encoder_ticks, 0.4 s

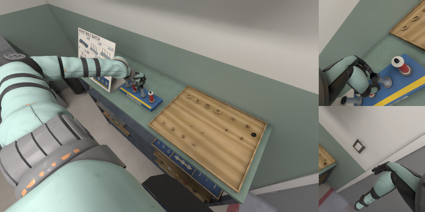R joints 104 99 -51 105 140 -117 75, 405 -351 507, 0 0 -100, 100 0 0, 81, tips 13 -10 103, 18 89 104, 3 90 105. L joints 4 95 -22 105 74 -41 51, 428 497 95, -1 0 -100, -99 -14 1, 6, tips 15 -25 90, 15 -51 91, 6 -36 57. Torso joints 279. Base. Head 40 47. Camera 97 52 582, 45 44 -77, 64 -76 -6
3229,3175,1464,3247,3637,717,2897,81,13,-10,103,18,89,104,3,90,105,2097,3125,1795,3246,2892,1581,2631,6,15,-25,90,15,-51,91,6,-36,57,279,0,0,2048,2505,2582

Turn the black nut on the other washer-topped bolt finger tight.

3229,3174,1464,3247,3637,716,2897,81,13,-10,103,18,89,104,3,90,105,2109,3009,1899,3057,3450,1428,1736,0,15,-32,88,16,-44,88,6,-37,54,279,0,0,2048,2505,2582
